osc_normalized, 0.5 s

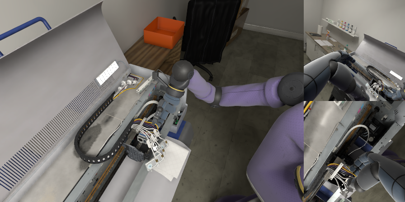R 480 -393 24, 73 56 -39, -26 -31 -92, 19, tips 17 23 105, 26 58 107, 7 58 107. L 395 32 274, 10 -88 -46, -99 -13 4, 83, tips 17 11 104, 26 -92 107, 7 -92 107. Camera 642 16 585, -23 -65 -72, -94 33 0

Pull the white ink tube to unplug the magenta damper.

[0.004, -0.002, -0.067, -0.367, -0.360, -0.001, 0.54, 0.000, 0.000, 0.000, 0.000, 0.000, 0.000, 0.000, -0.008, 0.002, 0.000, 0.000, 0.000, 0.000, 0.000, 0.000, -1.00, 0.000, 0.000, 0.000, 0.000, 0.000, 0.000, 0.000, 0.000, 0.000]
